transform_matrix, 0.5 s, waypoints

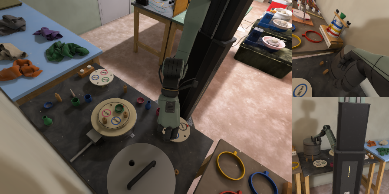R 422 287 242, 0 -1 -100, 61 79 -1, 42, tips 20 26 148, 31 87 150, 8 86 150, -13 48 79. Base. Camera 702 452 816, -41 -48 -78, -82 57 8
matrix: -0.789 0.614 0.001 0.422 0.614 0.789 -0.008 0.287 -0.005 -0.006 -1.000 0.242; gripper: 0.042; thumb: 0.020 0.026 0.148; index: 0.031 0.087 0.150; middle: 0.008 0.086 0.150; ring: -0.013 0.048 0.079
base: 0.000 0.000 0.000

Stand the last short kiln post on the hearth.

matrix: -0.945 0.328 0.000 0.428 0.328 0.945 -0.002 0.400 -0.001 -0.002 -1.000 0.232; thumb: 0.020 0.026 0.149; middle: 0.008 0.087 0.150; ring: -0.013 0.048 0.080
